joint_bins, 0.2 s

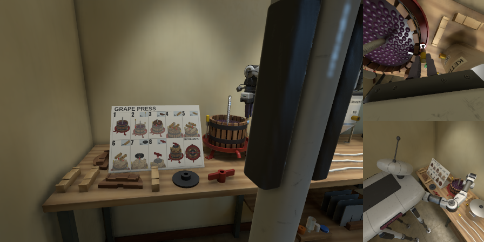R joints 73 98 -88 89 -83 93 -7, 730 -271 207, 0 -1 -100, 39 -92 1, 14. Torso joints 677. Base. Camera -17 314 407, 93 -26 -26, -27 -96 1

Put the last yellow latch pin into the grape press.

128 128 128 128 128 128 128 61 128 128 128 128
